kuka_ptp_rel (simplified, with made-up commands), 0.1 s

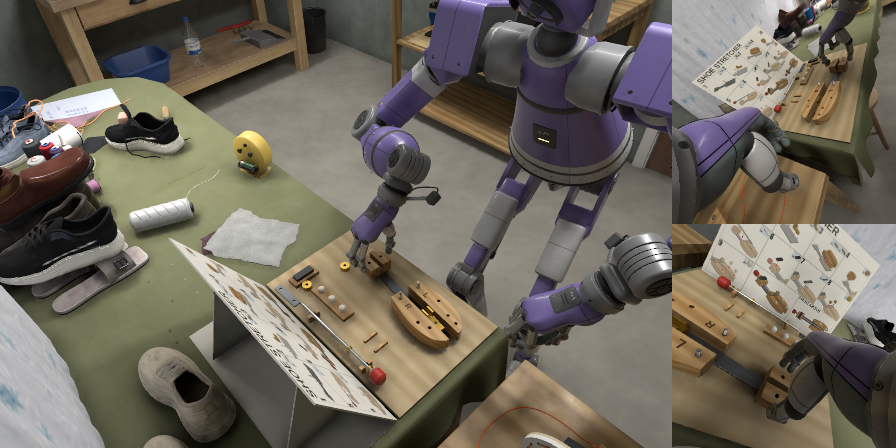R joints 48 40 -40 131 10 -96 64, 438 -164 791, -1 0 -100, 97 -24 -1, 59, tips 15 9 124, 24 84 126, 6 82 125, -10 42 57. L joints 69 66 -42 117 79 -61 -10, 471 213 870, 0 0 -100, -64 76 0, 42, tips 15 -18 124, 24 -75 126, 6 -75 125, -10 -40 66. Torso joints 374. Base. Camera 1008 325 1595, -50 -53 -68, -67 74 -8

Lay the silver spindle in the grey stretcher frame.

R: PTP_REL {A1 2.72, A2 -2.34, A3 -0.64, A4 -1.04, A5 -0.39, A6 -1.77, A7 -0.90}
R: GRIP(46.9)
L: PTP_REL {A1 -0.02, A2 0.01, A3 0.01, A4 -0.07, A5 0.06, A6 0.03, A7 -0.08}
L: GRIP(42.7)
